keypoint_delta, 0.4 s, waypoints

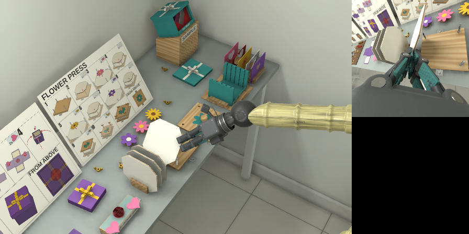R 28 1215 1052, -81 59 -2, 47 66 59, 3. Base. Camera 2143, 0 72 69, 100 0 0

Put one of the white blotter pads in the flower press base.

R539555560477438469466442451 B500500500
